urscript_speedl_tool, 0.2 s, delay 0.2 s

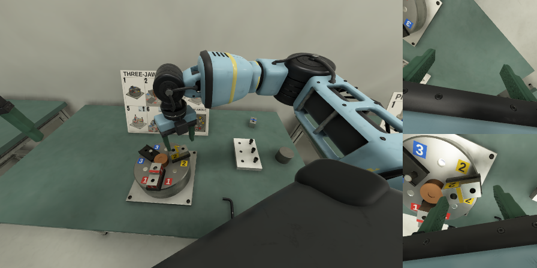R -72 351 302, 1 100 -1, 86 0 51, 76. L -400 203 167, 1 100 -1, -90 0 -44, 110. Base. Head -26 46. Camera 506, 0 72 70, 100 0 0

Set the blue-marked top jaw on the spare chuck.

speedl(in_tool([-0.055, 0.282, 0.004, 0.00, 0.02, -1.34]), a=5) # right
rq_move(79) # right
speedl(in_tool([0.000, 0.000, 0.000, 0.00, 0.00, 0.00]), a=5) # left
rq_move(0) # left
set_base([0.000, 0.000, 0.00])
set_head([0.00, 0.00])
